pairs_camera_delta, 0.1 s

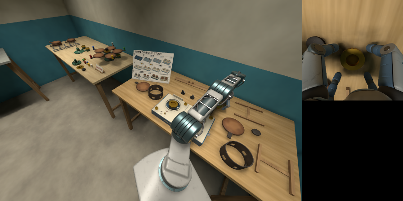R 580 22 896, 0 68 74, 98 -16 15, 106, tips 0 -62 158, 62 0 157, 0 62 157, -62 0 157. Base. Head -19 48. Camera 716, 0 -67 -74

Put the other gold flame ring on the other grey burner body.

position x=-1 y=+6 z=+7 rotation rx=+0.5 ry=+0.3 rz=+0.4 grip=-24 thumb thumb_x=+0 thumb_y=+12 thumb_z=+0 index index_x=-12 index_y=+0 index_z=+0 middle middle_x=+0 middle_y=-12 middle_z=+0 ring ring_x=+12 ring_y=+0 ring_z=+0 | base forward=+0 left=+0 turn_left=+0.0 | head pan=-0.1 tilt=+0.0
